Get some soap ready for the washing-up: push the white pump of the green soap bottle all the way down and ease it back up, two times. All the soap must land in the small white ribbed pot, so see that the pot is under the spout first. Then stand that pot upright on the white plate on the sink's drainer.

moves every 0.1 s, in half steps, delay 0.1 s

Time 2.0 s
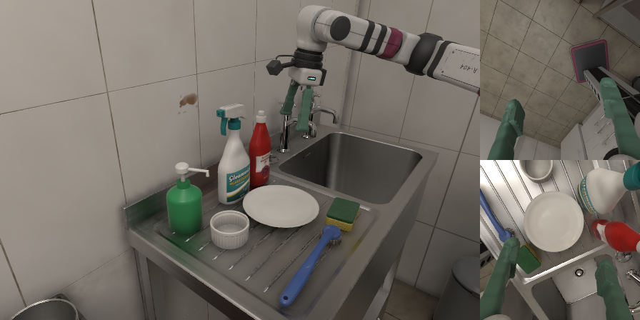C525 R532568431484599500481497598100e601530433 L586533235500600500490500599100e639477208

R448580462499500514500
R450574453499502514500
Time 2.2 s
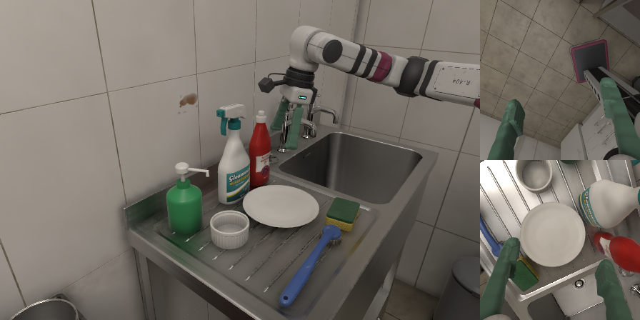C525 R526577427479598499481496598100e598541431 L586533235500600500490500599100e639477208

R452566447498502516500
R455560443498502516500
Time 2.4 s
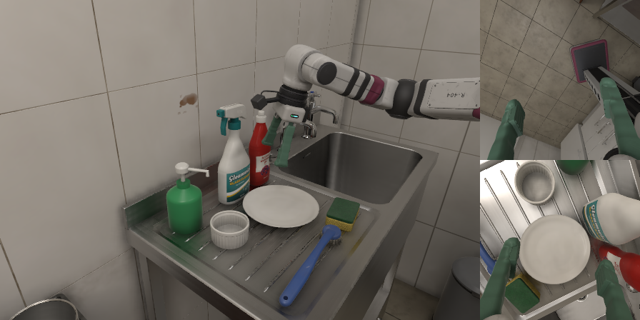C525 R521584422473596499482496598100e594552426 L586533235500600500490500599100e639477208

R460552439498502513500
R464544437496504512500
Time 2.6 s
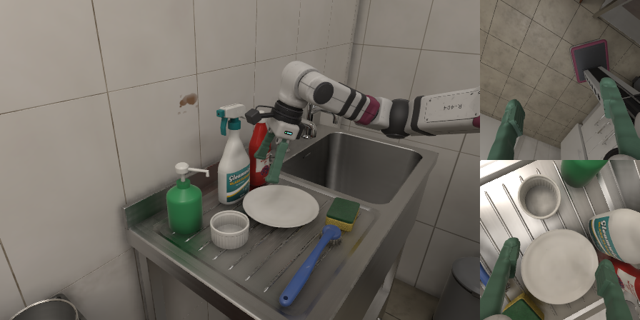C525 R516590415469595498483496598100e591561421 L586533235500600500490500599100e639477208

R467538436496504512500
R473530438497504510500
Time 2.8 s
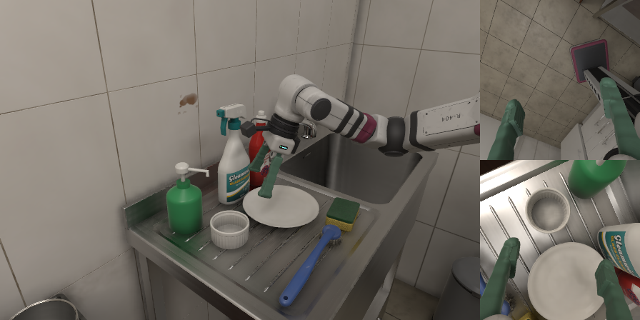C525 R512595408464593497485497599100e589569414 L586533235500600500490500599100e639477208

R480524443496504509500
R483518448496504509500
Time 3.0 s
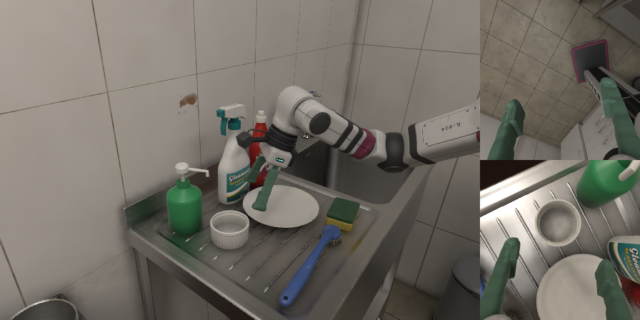C525 R510597402461592497486498599100e587574408 L585534234500600500490500599100e639477208

R486514455497504508500
R488512462496504505500
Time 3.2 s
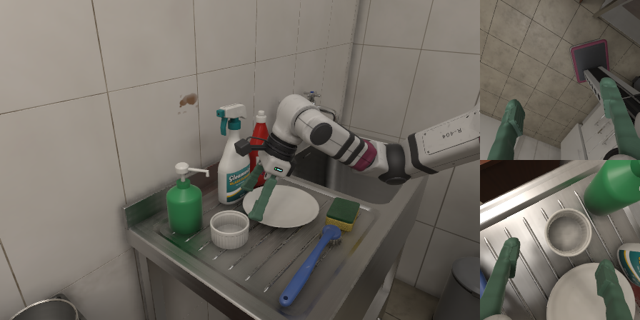C525 R509599398459591496488499599100e586576405 L586533234500600500490500599100e639477208

R492508470498502503500
R497506478499502502500
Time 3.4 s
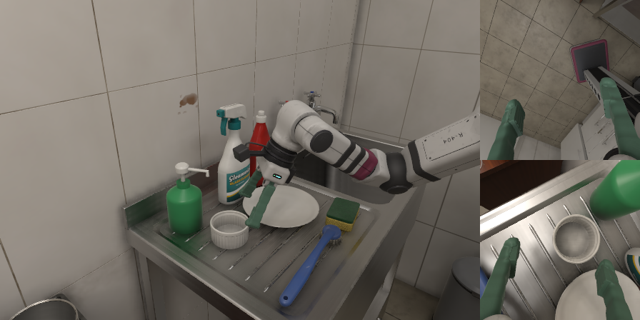C525 R507600393457590496489500599100e585580399 L586534234500600500490500599100e639477208

R498502486499502502500
hold
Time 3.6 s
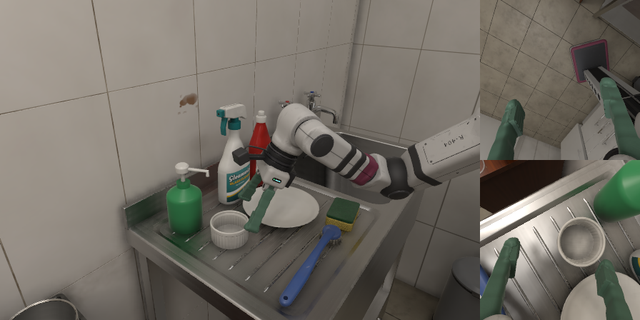C525 R507600392457590496490500599100e585581398 L585534234500600500490500599100e639477208

hold
R488524499500500500460
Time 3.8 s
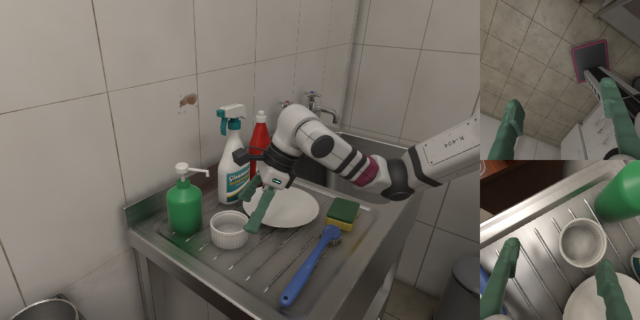C525 R507600391456590496490500600100e585581397 L586534234500600500490500599100e639477208

R475550497500500500460
R468560496500500500460
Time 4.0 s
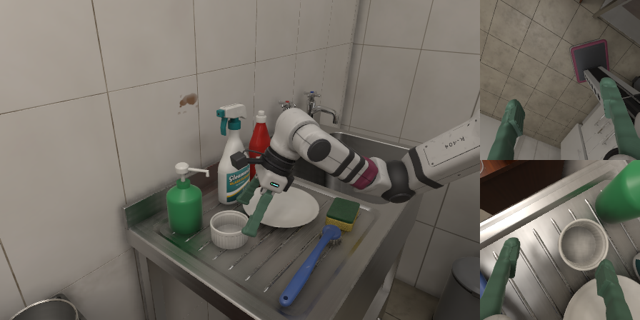C525 R505606391457590495490500599100e584583394 L586533235500600500490500599100e639477208

R468560496
R474552496
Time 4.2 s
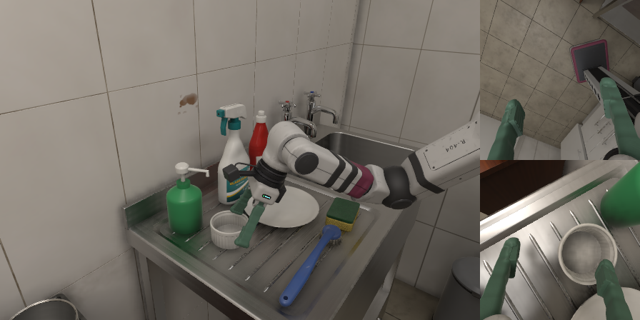C525 R501612391457590495490500599094e583584391 L585534234500600500490500599100e639477208

R482538497502500501460
R491520499502500501460
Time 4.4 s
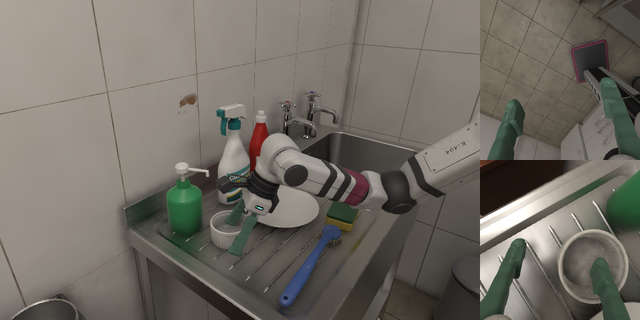C525 R499617390457590495490500599078e582584388 L585534234500600500490500599100e639477208

R499506502500500500460
R502500501500500500460
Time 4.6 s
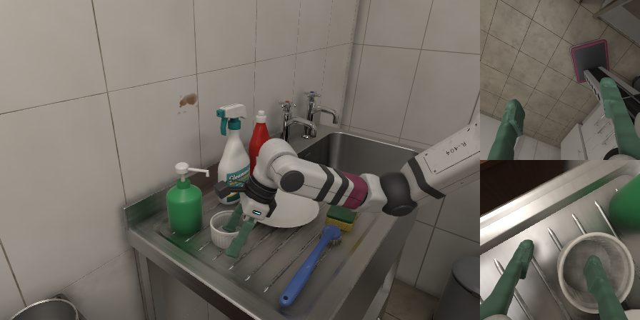C525 R498617390457590496490500599064e581584388 L586533235500600500490500599100e639477208

R500500500500500500460
R500500500500500500460
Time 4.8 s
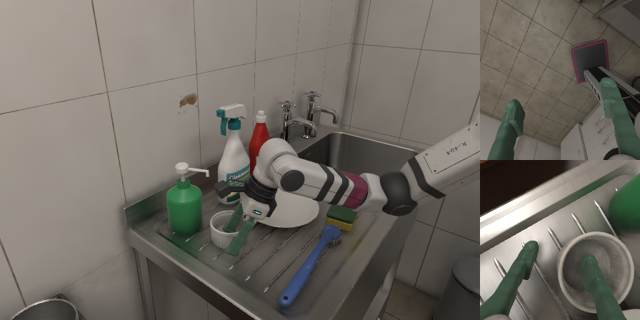C525 R498617390457590496490500599054e581584388 L586533235500600500490500599100e639477208

R500500500500500500460
R500500500500500500460
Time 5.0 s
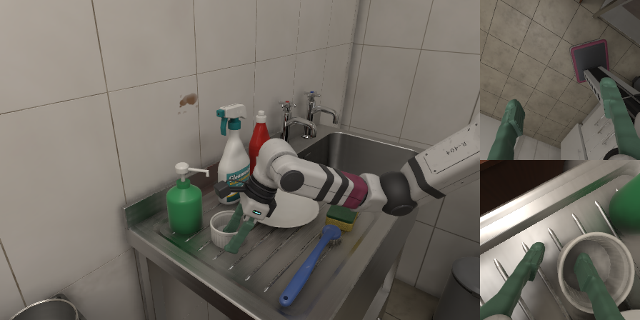C525 R498617390457590496490500599033e581584388 L586534235500600500490500599100e639477208

R500500500500500500467
hold
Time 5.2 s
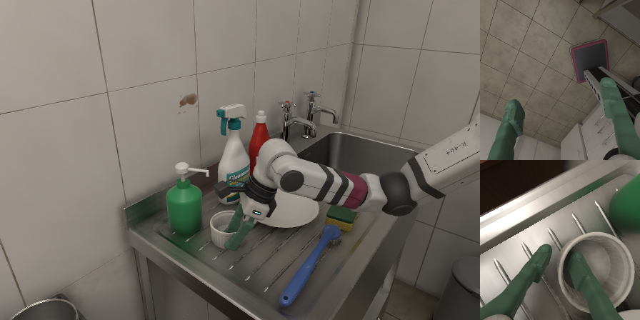C525 R498617390457590496490500599015e581584388 L586534235500600500490500599100e639477208

hold
hold
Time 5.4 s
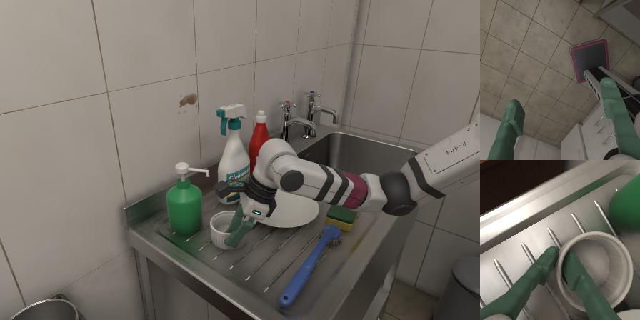C525 R498617390457590496490500599005e581584388 L586533235500600500490500599100e639477208

hold
hold
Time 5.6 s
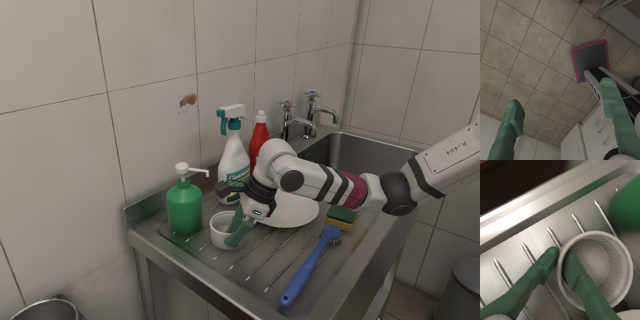C525 R498617390457590496490500599005e581584388 L586533235500600500490500599100e639477208

R500498500
R500486500
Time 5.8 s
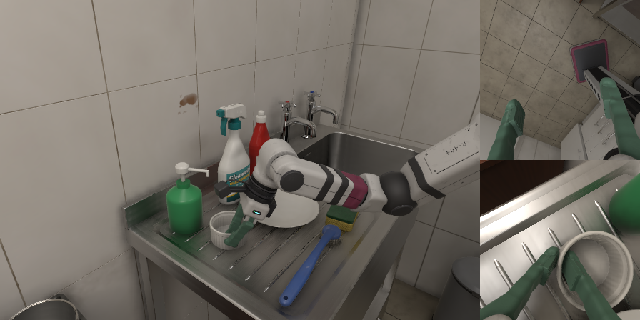C525 R498617390457590496490500599005e581584388 L586533235500600500490500599100e639477208

R500474500
R502470501
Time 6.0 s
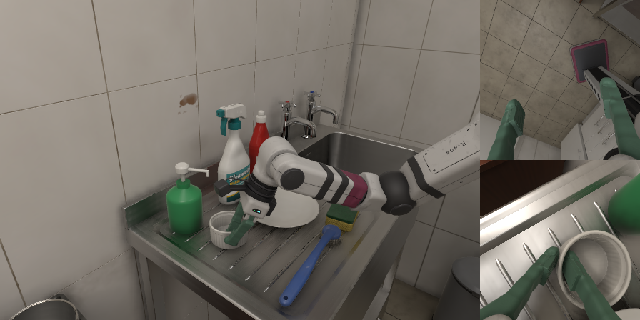C525 R498615390457590495490500599005e581583389 L585533235500600500490500599100e639477208

R502474501
R500482500
